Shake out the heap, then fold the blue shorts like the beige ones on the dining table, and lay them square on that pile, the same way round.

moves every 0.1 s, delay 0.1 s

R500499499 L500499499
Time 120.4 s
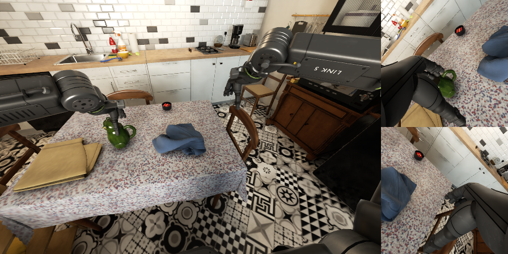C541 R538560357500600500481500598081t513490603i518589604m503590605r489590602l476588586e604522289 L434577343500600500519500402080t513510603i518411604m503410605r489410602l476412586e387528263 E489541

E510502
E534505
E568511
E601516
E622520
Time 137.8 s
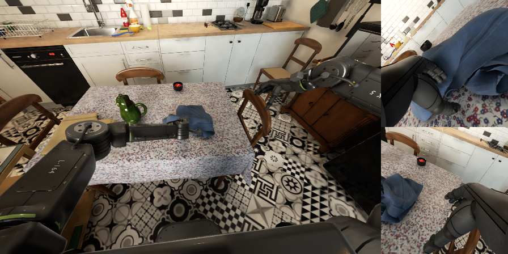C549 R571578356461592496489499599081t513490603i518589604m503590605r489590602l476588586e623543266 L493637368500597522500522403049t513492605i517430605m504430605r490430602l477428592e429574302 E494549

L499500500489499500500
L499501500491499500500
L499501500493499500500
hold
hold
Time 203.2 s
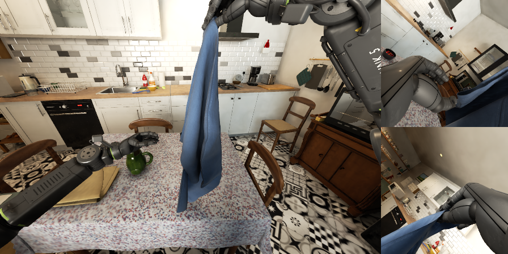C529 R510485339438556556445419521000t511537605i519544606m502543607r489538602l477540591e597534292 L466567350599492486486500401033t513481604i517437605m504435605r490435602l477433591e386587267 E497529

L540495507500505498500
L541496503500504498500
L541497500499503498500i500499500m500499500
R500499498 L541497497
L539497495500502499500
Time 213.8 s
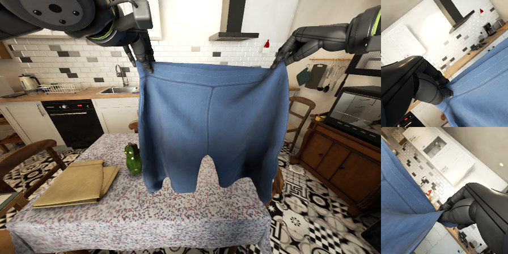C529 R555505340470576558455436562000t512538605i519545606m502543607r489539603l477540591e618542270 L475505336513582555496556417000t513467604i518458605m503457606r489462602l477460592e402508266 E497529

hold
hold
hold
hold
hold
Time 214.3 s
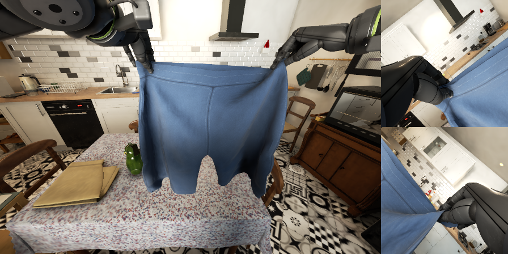C529 R555505340470576558455436562000t512538605i519545606m502543607r489539603l477540591e618542270 L475505336513582555496556417000t513467604i518458605m503457606r489462602l477460592e402508266 E497529

hold
hold
hold
hold
hold
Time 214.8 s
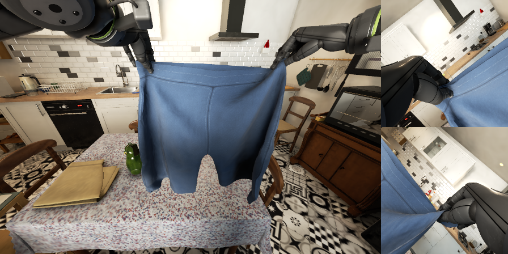C529 R555505340470576558455436562000t512538605i519545606m502543607r489539603l477540591e618542270 L475505336513582555496556417000t513467604i518458605m503457606r489462602l477460592e402508266 E497529

hold
hold
hold
hold
hold
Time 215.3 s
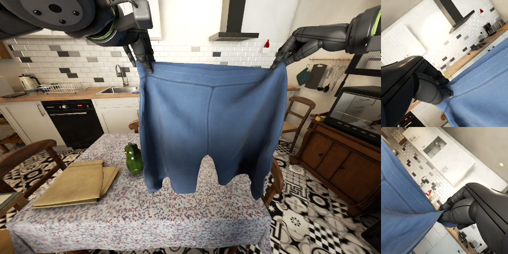C529 R555505340470576558455436562000t512538605i519545606m502543607r489539603l477540591e618542270 L475505336513582555496556417000t513467604i518458605m503457606r489462602l477460592e402508266 E497529

hold
hold
hold
hold
hold
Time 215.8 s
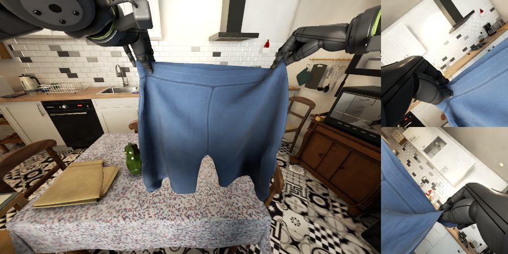C529 R555505340470576558455436562000t512538605i519545606m502543607r489539603l477540591e618542270 L475505336513582555496556417000t513467604i518458605m503457606r489462602l477460592e402508266 E497529

hold
hold
hold
hold
hold
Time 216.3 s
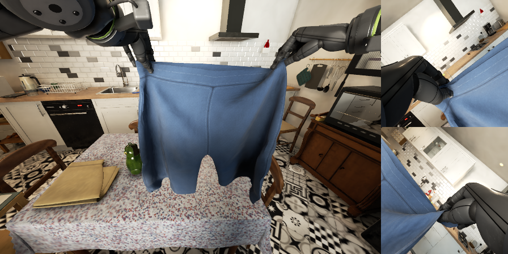C529 R555505340470576558455436562000t512538605i519545606m502543607r489539603l477540591e618542270 L475505336513582555496556417000t513467604i518458605m503457606r489462602l477460592e402508266 E497529

hold
hold
hold
hold
hold
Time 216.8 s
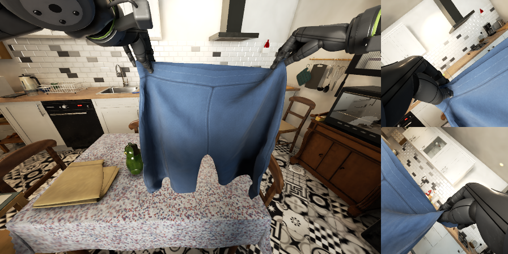C529 R555505340470576558455436562000t512538605i519545606m502543607r489539603l477540591e618542270 L475505336513582555496556417000t513467604i518458605m503457606r489462602l477460592e402508266 E497529

hold
hold
hold
hold
hold
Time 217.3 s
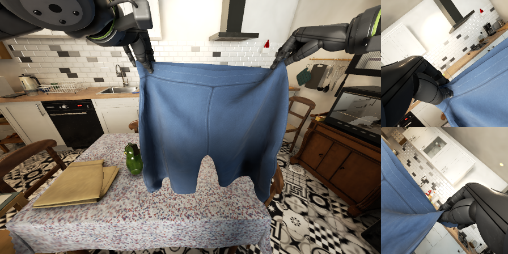C529 R555505340470576558455436562000t512538605i519545606m502543607r489539603l477540591e618542270 L475505336513582555496556417000t513467604i518458605m503457606r489462602l477460592e402508266 E497529

hold
hold
hold
hold
hold
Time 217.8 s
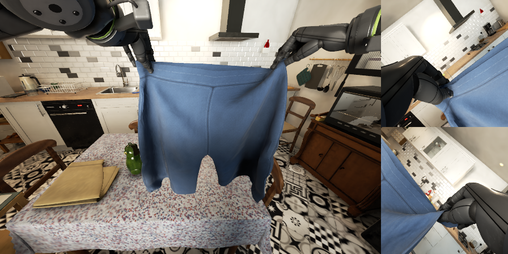C529 R555505340470576558455436562000t512538605i519545606m502543607r489539603l477540591e618542270 L475505336513582555496556417000t513467604i518458605m503457606r489462602l477460592e402508266 E497529

hold
hold
hold
hold
hold
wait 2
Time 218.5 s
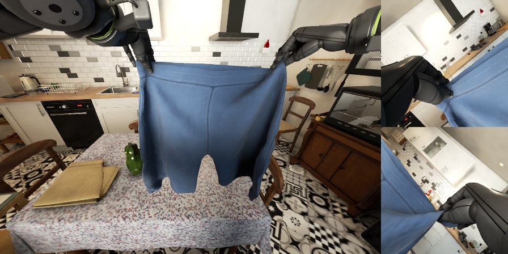C529 R555505340470576558455436562000t512538605i519545606m502543607r489539603l477540591e618542270 L475505336513582555496556417000t513467604i518458605m503457606r489462602l477460592e402508266 E497529

hold
hold
hold
hold
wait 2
R496477498 L502478498e509487492
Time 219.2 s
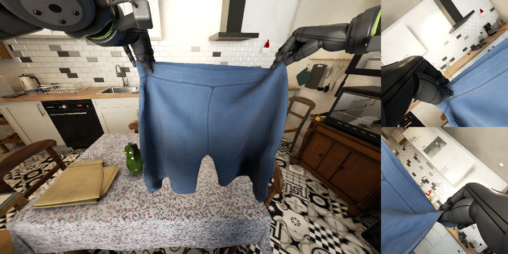C529 R555505340470576558455436562000t512538605i519545606m502543607r489539603l477540591e618542270 L475505336513582555496556417000t513467604i518458605m503457606r489462602l477460592e402508266 E497529

R494459498 L504459498e518480491
R494458497 L504458498e518480492
R495482499 L502482499e509491497
R497545511 L500545511e490513508
R498600523 L498600522e478531519
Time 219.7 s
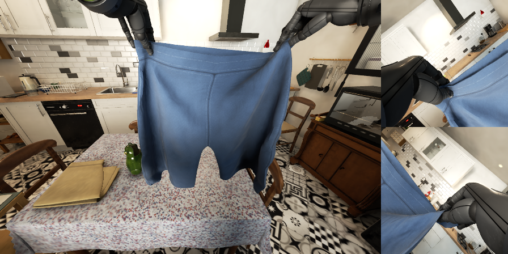C529 R554496340470576558455436562000t512538605i519545606m502543607r489538602l477540591e614536275 L477496337513582555496556417000t513467604i518459605m503457606r489462602l477460592e406503264 E497529

R498602521 L499602521e478532520
R499560510 L500559511e488518511
R499472490 L500471490e505491494
R500403474 L500403474e521471482
R499397473 L500398472e523469482
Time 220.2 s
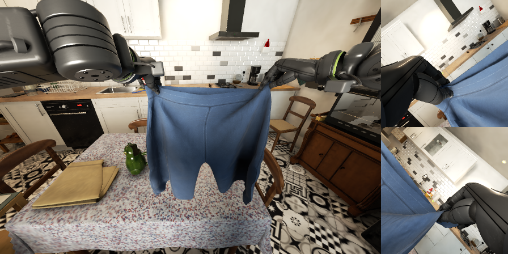C529 R554516345470576558456436562000t512538605i519545606m502543607r489538602l477540591e620548267 L476516341512582556496556417000t513467604i518459605m503457606r489462602l477460592e401510267 E497529

R498440482 L500441482
R498528504 L499528504
R498596522e527545472 L498595522e479530518
R499601522 L499601523e479531518
R499559510 L500558510
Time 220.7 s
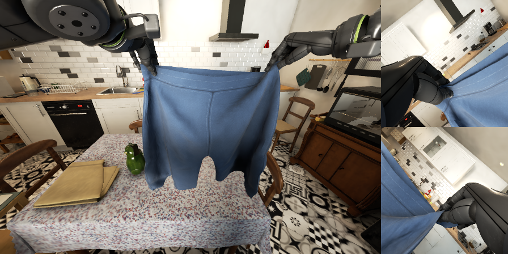C529 R554512345471576558456436562000t512538605i519545606m502543607r489538602l477540591e617543273 L476512341512582556496556418000t513467604i518459605m503457606r489462602l477460592e404506266 E497529

R499471488 L500470489
R499403474e474455527 L499402473e520470482
R499398473 L499398473e523469482
R498441483 L500441483e514482489
R498528504 L499529505e493509505
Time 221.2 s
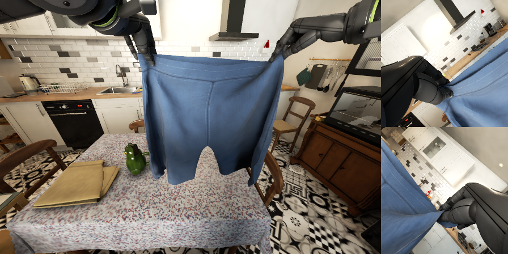C529 R554498341470576558455436562000t512538605i519545606m502543607r489538602l477540591e616540274 L477498337513582555496556417000t513467604i518459605m503457606r489462602l477460592e405504265 E497529

R498595521 L499595522e479529518
R499601521 L499601522e479531519
R499566510 L500565510
R499513493 L500512493
R499476481 L499476481
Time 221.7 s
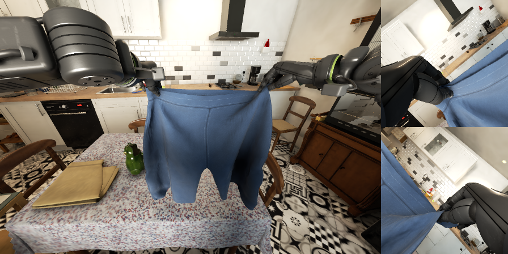C529 R553522346471576558455436562000t512538605i519545606m502543607r489538602l477540591e621548266 L477522342513582555496556417000t513467604i518459605m503457606r489462602l477460592e401510267 E497529

R499461478 L499461478
R499462481 L500462481
R500474488 L500474487
hold
hold
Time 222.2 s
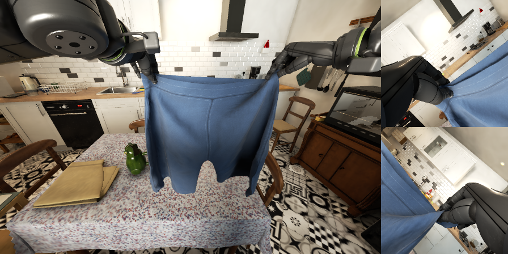C529 R554511341470576558455436562000t512538605i519545606m502543607r489538602l477540591e620545269 L477511337513582555496556417000t513467604i518459605m503457606r489462602l477460592e402507265 E497529

R499497497 L499497497
hold
hold
hold
hold
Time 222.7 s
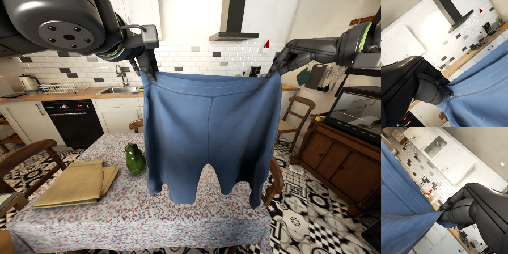C529 R554510340470576558455436562000t512538605i519545606m502543607r489538602l477540591e619544269 L477510336513582555496556417000t513467604i518459605m503457606r489462602l477460592e402507264 E497529

hold
R498499499
hold
hold
hold
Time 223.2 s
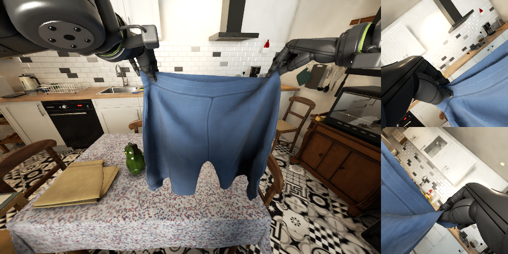C529 R553510340470576558455436562000t512538605i519545606m502543607r489538602l477540591e619544269 L477510336513582555496556417000t513467604i518459605m503457606r489462602l477460592e402507264 E497529

hold
hold
hold
hold
hold
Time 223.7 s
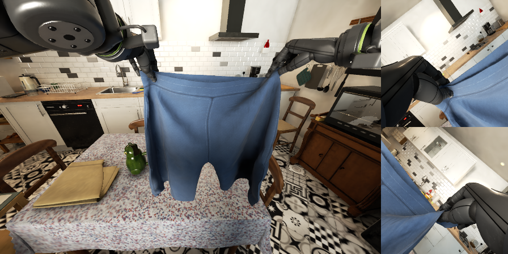C529 R553510340470576558455436562000t512538605i519545606m502543607r489538602l477540591e619544269 L477510336513582555496556417000t513467604i518459605m503457606r489462602l477460592e402507264 E497529

hold
hold
hold
hold
hold
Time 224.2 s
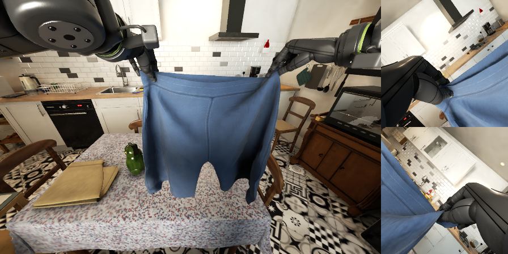C529 R553510340470576558455436562000t512538605i519545606m502543607r489538602l477540591e619544269 L477510336513582555496556417000t513467604i518459605m503457606r489462602l477460592e402507264 E497529

hold
hold
hold
hold
hold
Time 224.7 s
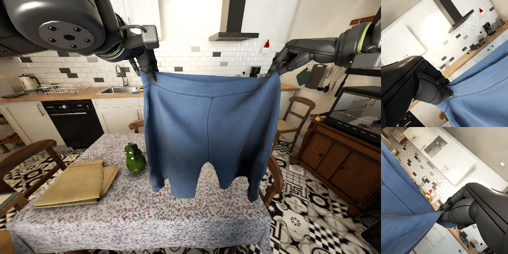C529 R553510340470576558455436562000t512538605i519545606m502543607r489538602l477540591e619544269 L477510336513582555496556417000t513467604i518459605m503457606r489462602l477460592e402507264 E497529

hold
hold
hold
hold
hold
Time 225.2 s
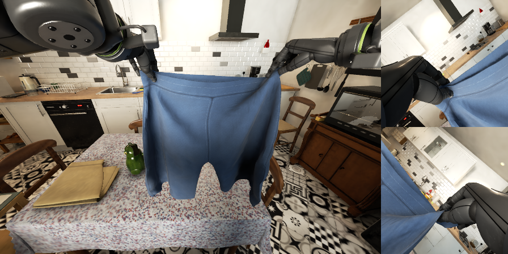C529 R553510340470576558455436562000t512538605i519545606m502543607r489538602l477540591e619544269 L477510336513582555496556417000t513467604i518459605m503457606r489462602l477460592e402507264 E497529

hold
hold
hold
hold
hold
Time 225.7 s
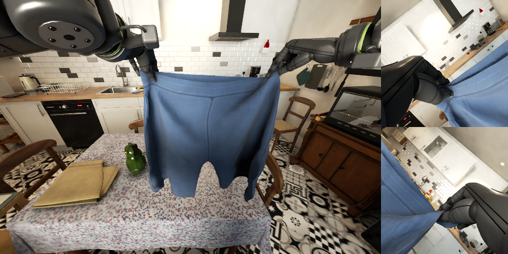C529 R553510340470576558455436562000t512538605i519545606m502543607r489538602l477540591e619544269 L477510336513582555496556417000t513467604i518459605m503457606r489462602l477460592e402507264 E497529

hold
hold
hold
hold
hold
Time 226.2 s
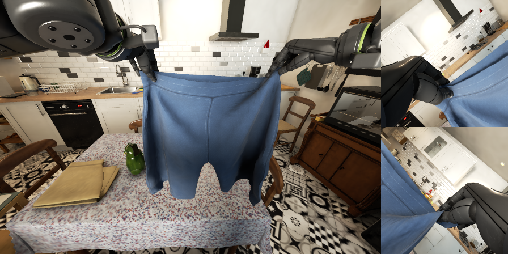C529 R553510340470576558455436562000t512538605i519545606m502543607r489538602l477540591e619544269 L477510336513582555496556417000t513467604i518459605m503457606r489462602l477460592e402507264 E497529

hold
hold
hold
hold
B499500500
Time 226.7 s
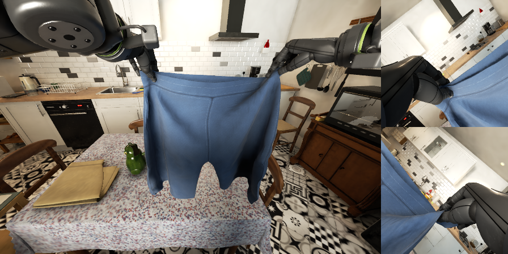C529 R553510340470576558455436562000t512538605i519545606m502543607r489538602l477540591e619544269 L477510336513582555496556417000t513467604i518459605m503457606r489462602l477460592e402507264 E497529

B490499500
B475498501
B459497502
B449496502
B444496502
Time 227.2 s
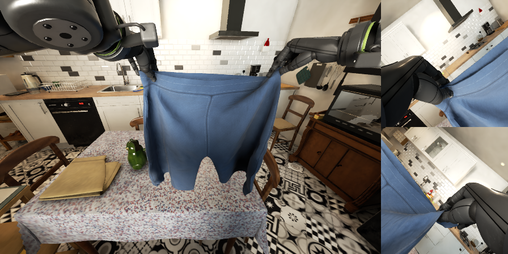C529 R553510339470576557455436562000t512538605i519545606m502543607r489538602l477540591e619544269 L477510335513582555496556417000t513467604i518459605m503457606r489462602l477460592e402507265 E497529

B447496502
B456497502
B471498501
B488499500
hold
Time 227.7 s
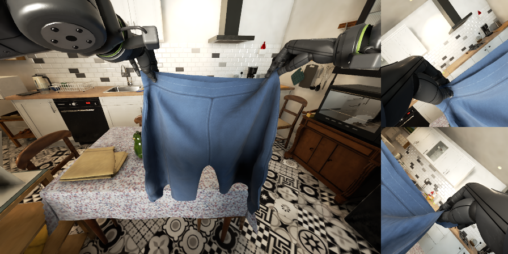C528 R553510341470576558455435562000t512538605i519545606m502543607r489538602l477540591e619545272 L477510337513582556496557418000t513467604i518459605m503457606r489462602l477460592e402507267 E497529

hold
hold
hold
hold
hold
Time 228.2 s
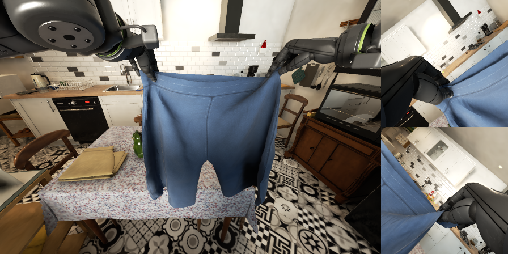C529 R553510340470576558455436562000t512538605i519545606m502543607r489538602l477540591e619544269 L477510336513582555496556417000t513467604i518459605m503457606r489462602l477460592e402507264 E497529

hold
L499500501
hold
hold
hold
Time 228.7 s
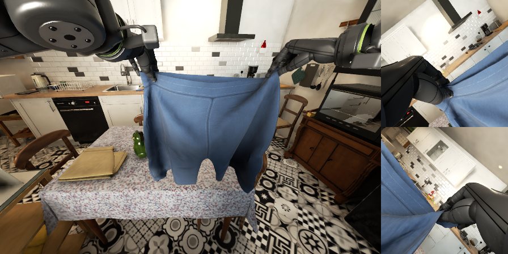C529 R553510340470576557455436562000t512538605i519545606m502543607r489538602l477540591e619544269 L477510336513582555496556417000t513467604i518459605m503457606r489462602l477460592e402507264 E497529

R499499498 L499500498
R499504499e499505501 L499505499e500505501
R499511499e499512501 L499512499e500512501
R499519499e500520501 L499519499e500520501
R499527498e501526499 L499527499e500526501
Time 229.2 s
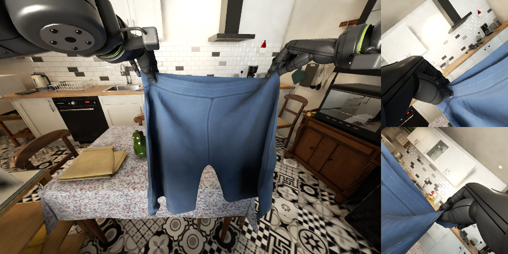C529 R553510340470576558455436562000t512538605i519545606m502543607r489538602l477540591e619544269 L477510336513582555496556417000t513467604i518459605m503457606r489462602l477460592e402506265 E497529

R499532498e501530498 L499532499e499530501
R499533498e501532498 L499533498e499531501
R500531499e500531500 L499531498e499531501
R500529499e500530501 L499529498e500530501
R500528499e500529501 L499528498e500529501
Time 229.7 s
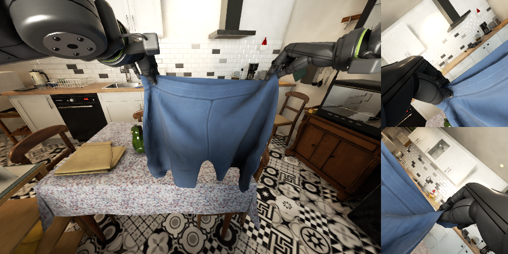C529 R553512340470576558455436562000t512538605i519545606m502543607r489538602l477540591e620544269 L477512337513582555496556417000t513467604i518459605m503457606r489462602l477460592e401506265 E497529

R499526498e499528501 L499527498e501528501
R499526498e499528501 L499526498e501528501
R499526498e499528501 L499526498e501528500
R499527499e499528501 L499527499e501529500
R499528499e499529501 L499528499e501530501
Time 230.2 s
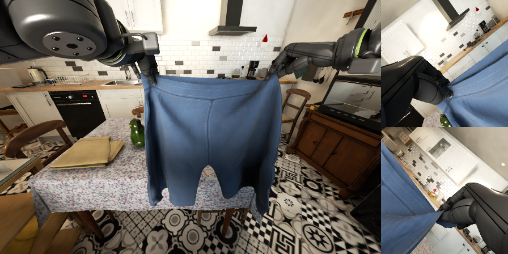C529 R553512340470576558455436562000t512538605i519545606m502543607r489538602l477540591e620544269 L477512336513582555496556417000t513467604i518459605m503457606r489462602l477460592e401506265 E497529

R499529499e500530501 L499530499e500530501
R500528498e500529501 L499528498e500529501
R500523498e499526502 L499524498e501527500
R500516498e498521503 L499516498e502522500
hold
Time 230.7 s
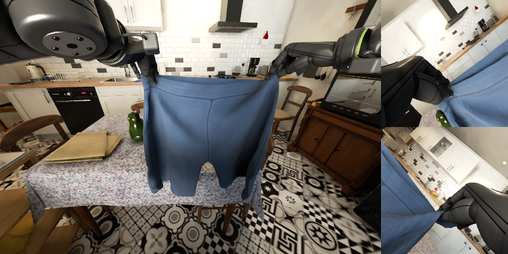C529 R553511340470576558455436562000t512538605i519545606m502543607r489538602l477540591e620544269 L477511336513582555496556417000t513467604i518459605m503457606r489462602l477460592e401506265 E497529

hold
hold
hold
hold
E498512
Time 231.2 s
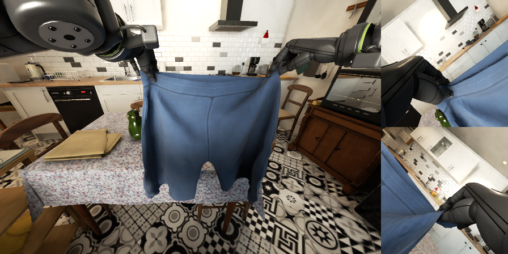C529 R553510340470576558455436562000t512538605i519545606m502543607r489538602l477540591e619544269 L477510336513582555496556417000t513467604i518459605m503457606r489462602l477460592e402507265 E497529

E495534
E493555
E493558
E495542
hold
